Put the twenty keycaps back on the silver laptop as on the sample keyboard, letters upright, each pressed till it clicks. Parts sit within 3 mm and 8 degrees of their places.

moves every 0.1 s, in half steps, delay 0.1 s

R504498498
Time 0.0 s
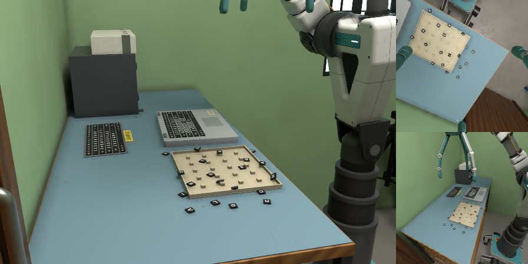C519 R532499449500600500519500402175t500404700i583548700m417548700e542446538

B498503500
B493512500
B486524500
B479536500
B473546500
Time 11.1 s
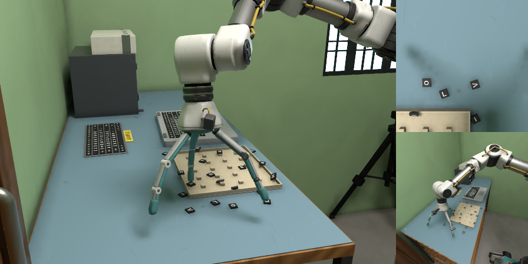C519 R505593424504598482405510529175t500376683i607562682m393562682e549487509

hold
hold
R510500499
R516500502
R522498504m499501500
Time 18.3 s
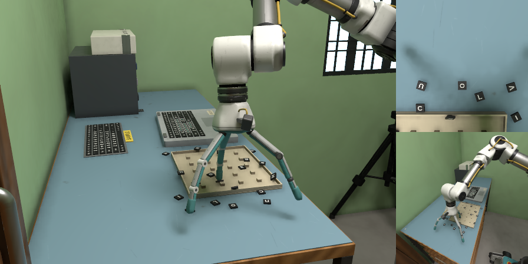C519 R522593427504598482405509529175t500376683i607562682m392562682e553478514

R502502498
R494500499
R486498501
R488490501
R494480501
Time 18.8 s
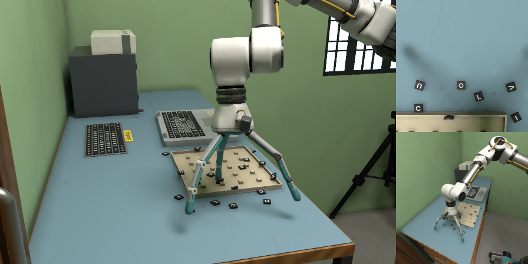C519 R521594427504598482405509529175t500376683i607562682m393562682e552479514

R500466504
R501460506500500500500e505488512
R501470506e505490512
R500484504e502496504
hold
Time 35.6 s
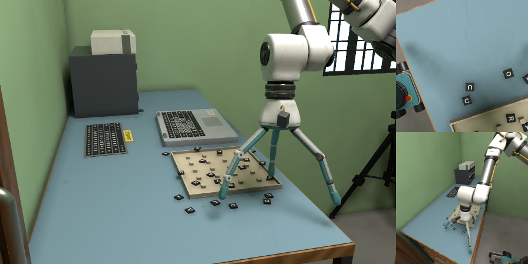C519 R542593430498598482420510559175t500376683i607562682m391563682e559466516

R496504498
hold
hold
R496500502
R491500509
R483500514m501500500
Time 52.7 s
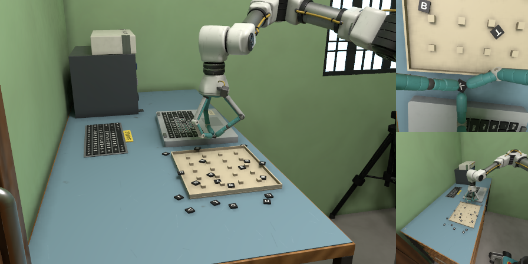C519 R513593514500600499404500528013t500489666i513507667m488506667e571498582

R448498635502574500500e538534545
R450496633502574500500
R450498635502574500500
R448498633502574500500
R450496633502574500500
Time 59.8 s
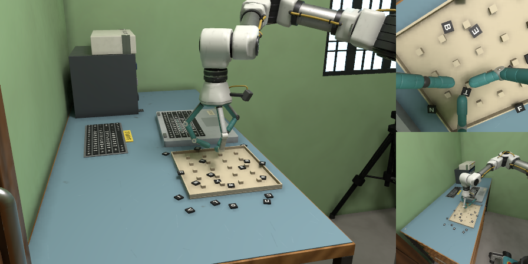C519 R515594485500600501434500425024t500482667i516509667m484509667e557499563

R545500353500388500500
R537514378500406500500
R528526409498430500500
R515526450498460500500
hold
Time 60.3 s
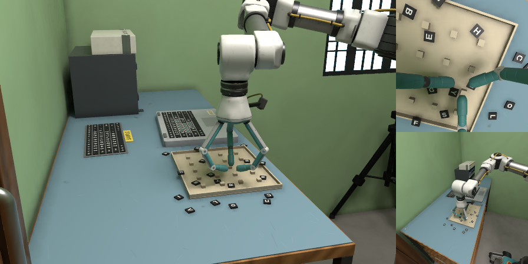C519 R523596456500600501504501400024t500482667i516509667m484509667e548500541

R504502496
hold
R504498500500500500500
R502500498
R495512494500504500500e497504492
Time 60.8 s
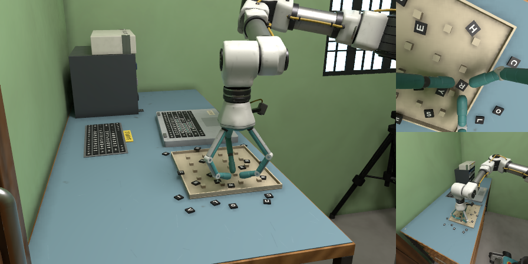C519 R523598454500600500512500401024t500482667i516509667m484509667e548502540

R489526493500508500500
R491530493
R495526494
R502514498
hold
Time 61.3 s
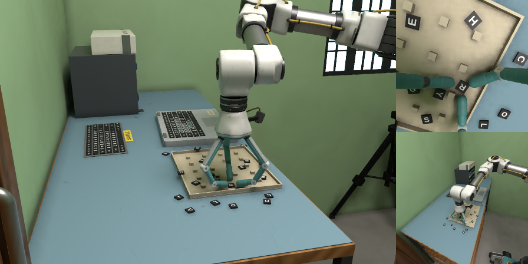C519 R522603453500600500509500400024t500482667i516509667m484509667e547504538

hold
Rt500503500i498499500m502499500
Rt500505500i496498500m504497500
Rt500505500i496498500
Rt500505500i496498500m504498500
Rt500505500i499500500m500501500
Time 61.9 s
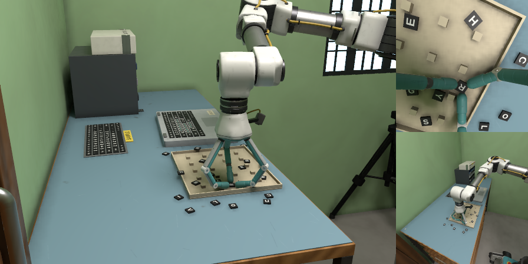C519 R522603453500600500509500400016t500487667i513507668m487507667e547504538

Rt500500499i499499499m501500499
Rt500502498i496497497m504498497
hold
hold
hold
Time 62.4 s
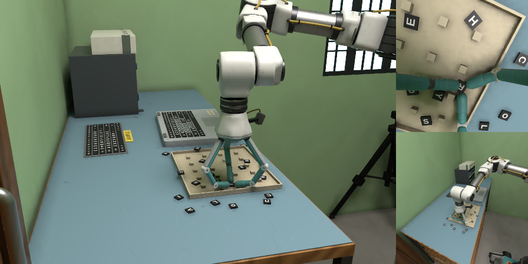C519 R522603453500600500509500400013t500489666i512507667m488507667e547504538

hold
R502488500
R500476504
R492462527
R483456556500498500500m504498499
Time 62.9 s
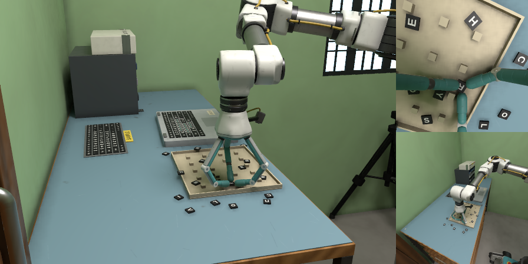C519 R522602453500600500509500400013t500489667i512506667m488507667e547504538

R471458593e528482582
R461464618500496500500e535484593
R456476633
R456488637502496500500i496499498
R454496637502496500500t500503498m504497498
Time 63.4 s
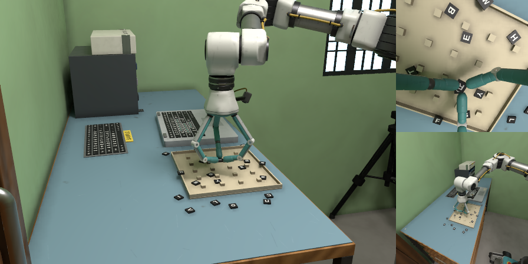C519 R515594472500600499510499401013t500489667i512506667m488507667e553500554

R454498637502496500500e544514584
R454498637502496500500e545514578
R456496637500496500500t500502499e545512570
R456496637500496500500i497499499m504498498e544514564
R456498637502496500500e541514556
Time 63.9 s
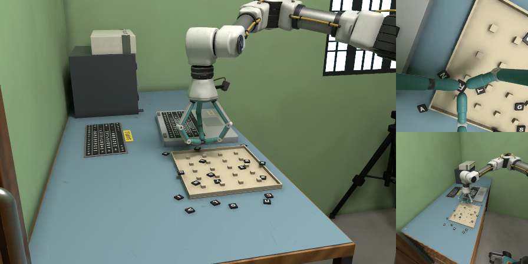C519 R505594502500600500513500401013t500489666i512507667m488507668e562503572

R454496635502496502500e537512547
R454498635502496502500
R454496637502496502500
R458498632
R466506610502496500500
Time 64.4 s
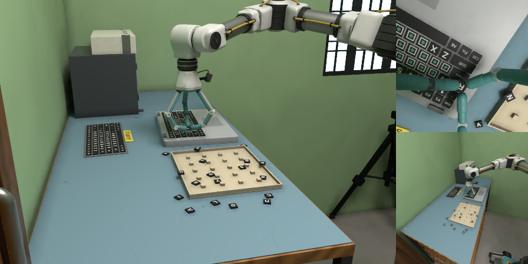C519 R494594532500600500516500401013t500489666i512507667m488507668e570506583

R475514581e509510509
R486514543
R494506519
R500500504500500502500
hold
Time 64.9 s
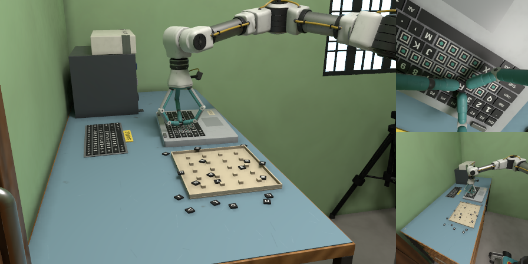C519 R489596549501600500518500402013t500489666i512507667m488507668e572508586

hold
R502504498
R502510498
R502514498
R502510498t500501499m503498498
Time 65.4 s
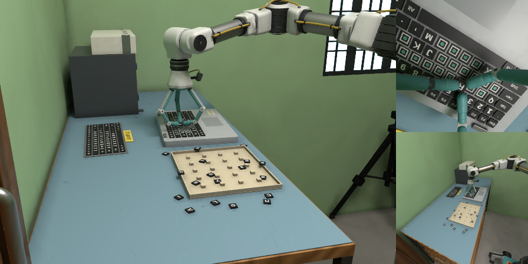C519 R489597549500600500518500402013t500489666i512507667m488507668e573508586

Rt500501500i499500500m501499500
R504500498t500499500i501500500m499500500
Ri501501500m499501500
Rt500498500i502501500m498502500
Rt500497500i502501500m497502500
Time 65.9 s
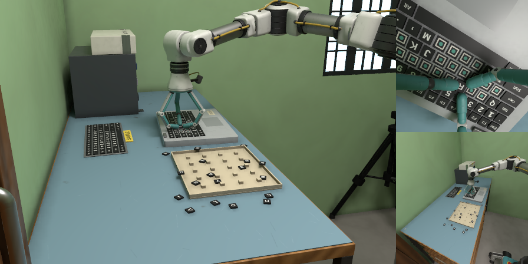C519 R489599549500600500518500402014t500488666i513507667m487507667e572509586

hold
hold
R502496500
R502490502
R502484504
Rt500499500m501500500
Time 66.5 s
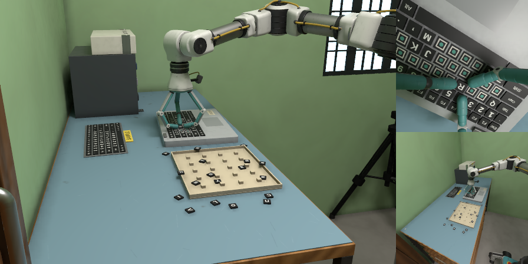C519 R489599550500600500518500402020t500485667i514508668m485509667e572509586

R502490502t500498501
hold
Rm500499500
hold
Rt500503500i497499500m502498500
Rt500505500i495498500m504498500
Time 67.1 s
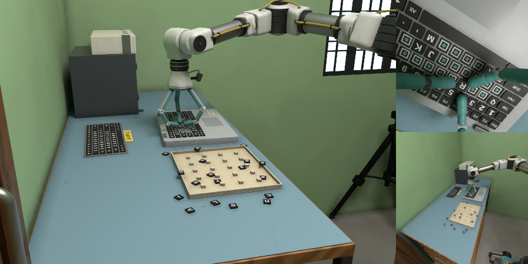C519 R489597550500600500518500402020t500483667i514508668m485508667e573509586

R502498496t500505500m504498500
Rt500505500i496497500m504498500
R502500498t500505500i496497500m504498500
R502504500t500505500i496497500m504498500
R502510500t500505500i496498500m504498500
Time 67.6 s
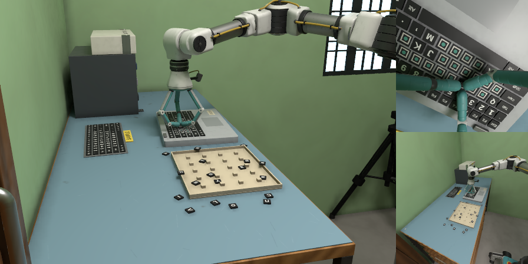C519 R488598550500600500518500402004t500492667i507504668m492505667e573509586

R502514500t500504500i496498500m504498500
R504516500500502500500m504497500
R506520499500504500500t500502499i497498498m502498498
R506524499500506500500t500505497i494497496m505497496
Rm505497497
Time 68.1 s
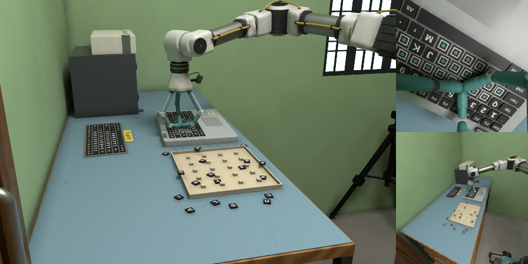C519 R488599550499600500517500401000t500495666i505503667m494504667e573510586

hold
hold
R506498499
R508478495t500503500i495497499m504497499
R521464472t500499500i499499499m501499499e506484503
R539458442502498500500t500492501i505503500m495503500e506482503
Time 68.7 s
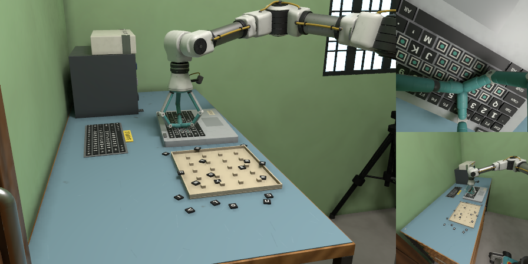C519 R489599550500600499515499401000t500496666i505503667m494504667e573510586

R561466404502496500500t500487501i510506501m490505501e502484500
R575484381t500489501i510506501m491505501e498490496
R582494366500496500500e491488489
R586496363500494500500i502501500e482488480
R588496361e475488472
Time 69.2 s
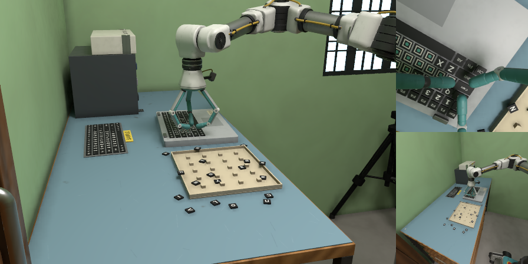C519 R500594531499600501517501401023t500482667i516509668m485509667e573506586

R588498363498494498500e471488467
R586498363
R586498363498496498500
R586498363500496498500
R582500368500494498500e451488430
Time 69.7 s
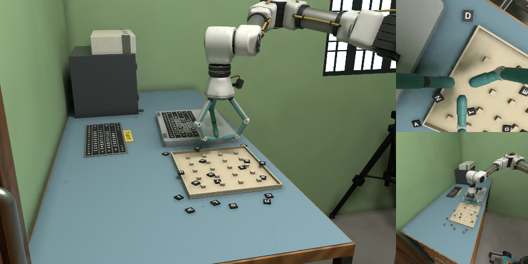C519 R519594502499600500521500402024t500482667i516509668m484509667e567503578

R570514389e458490436
R553526417e467502451
R532524453498498500500
hold
R506502495
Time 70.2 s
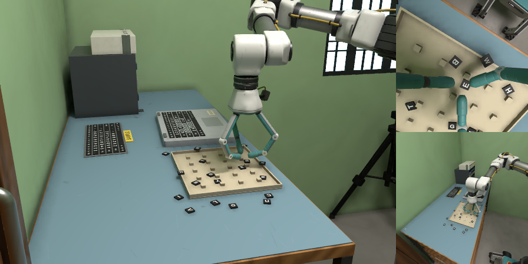C519 R532597480500600501524501403024t500482667i516509668m484509667e558502565

hold
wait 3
R502498500
hold
hold
R495514494500492500500
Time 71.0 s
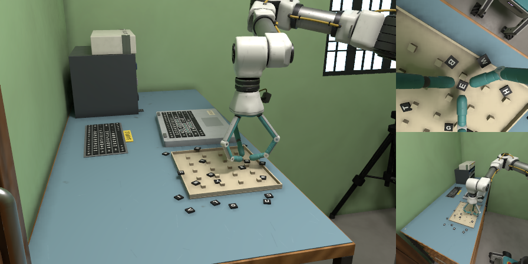C519 R532598480500600500524500403024t500482667i516509668m484509667e558502565

R491526491500486500500
R491532491
R495524492500492500500
hold
R502504498
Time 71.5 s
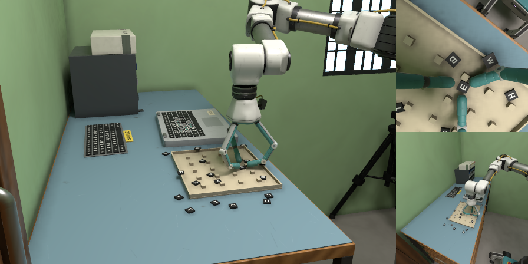C519 R531603479500600500530500405024t500482667i516509668m484509667e556505563

hold
Rt500503500i498498500m502499500
Rt500505500i496497500m504498500
Rt500505500i495498500m504498500
Rt500505500i495498500m504498500
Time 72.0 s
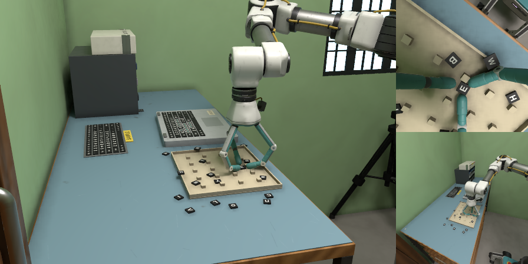C519 R531603478500600500531500405019t500485667i514508668m486508667e556505563

Rt500505500i500500499m500500499
Rt500505500m500500499
Rt500505500i500501499
Rt500505500
Rt500500499i498499499m502499499
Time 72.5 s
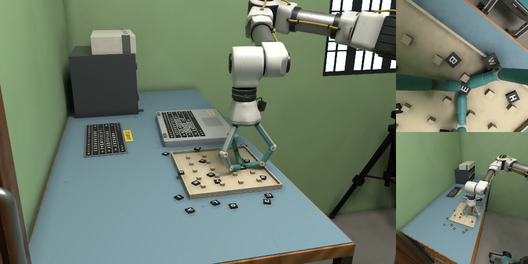C519 R531603478500600500531500405012t500493667i513507667m487507667e556505563

Rt500501498i495497498m505498498
hold
Rm505498498
hold
hold
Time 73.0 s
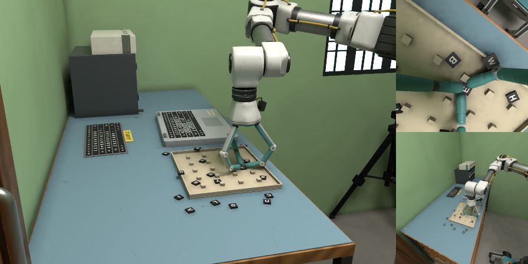C519 R531603478500600500531500405010t500495666i513506667m487506667e556505563

Rt500499500m504499498
Rt500494501i498500499m502501499
Rt500489502i502502500m499503500
Rt500489501i503503500m498503500
Rt500493501m497502501
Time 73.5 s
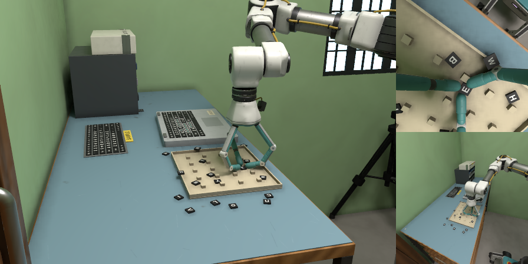C519 R531603478500600500531500405015t500489667i513507667m487507667e556505563

hold
R504492498
R504484498
R506474501
R509468507
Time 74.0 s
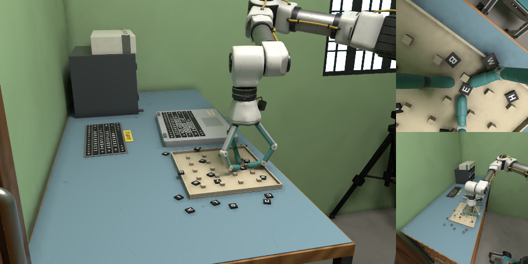C519 R531603478500600500531500405024t500482668i516509667m484509668e556505563

R511470509
hold
hold
hold
hold
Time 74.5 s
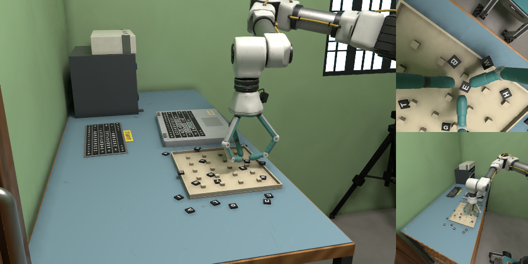C519 R532598480500600500531500405024t500482668i516509667m484509668e558503565

R501510488500496500500
R498524480500494500500
R498530480500494500500e488510483
R499524488
R502512496
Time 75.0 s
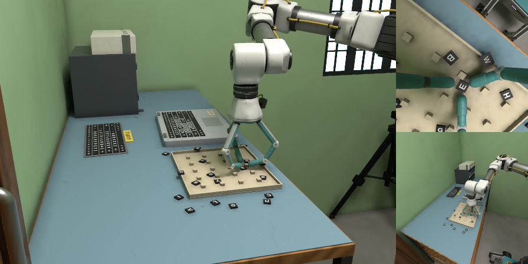C519 R531602477500600500534500406024t500482668i516509667m484509668e556504563

hold
hold
Rt500503500i498499500m503499500
Rt500505500i496498500m505497500
R502498498t500505500i496498500
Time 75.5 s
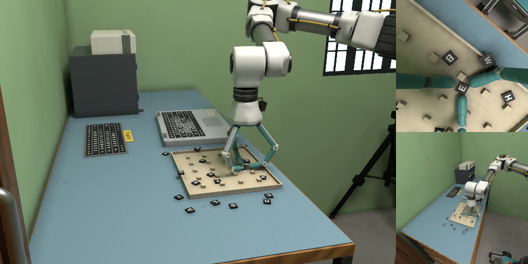C519 R531603477500600500534500406021t500484668i515509667m486508668e555505562

Rt500505500i496498500m505497500
Rt500505500i499500500m501500500
Rt500501500m501500499
Rt500501498i496498498m504498497
Rt500503497i494497497m506497496
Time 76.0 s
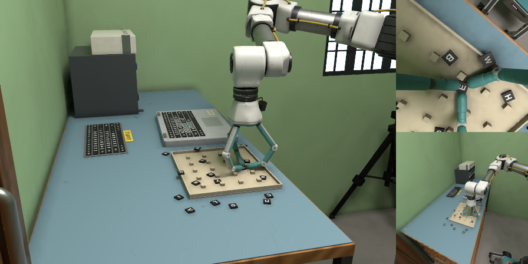C519 R531603477500600500534500406014t500490668i513508668m488507668e555505562

Ri494497497
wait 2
R502486500
R500474504500498500500
R486462525500486502500
R471458553500472500500
